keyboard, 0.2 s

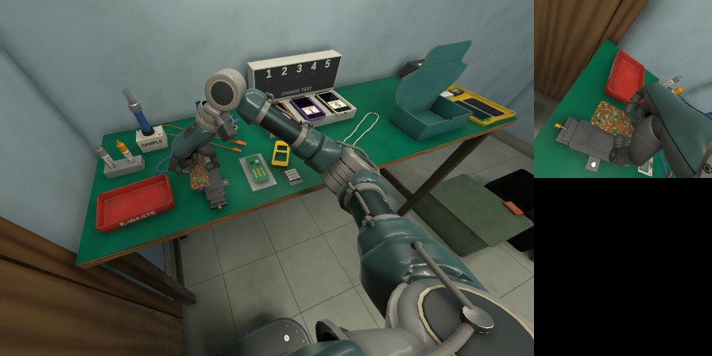R -176 383 343, -1 100 -1, -96 -1 -28, 23, tips 16 20 107, 17 72 108, 7 43 68, -10 41 61, -22 40 55. Camera 454, 0 76 65, 100 0 0

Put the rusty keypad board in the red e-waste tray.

> a40 r4 s12 e10 x15
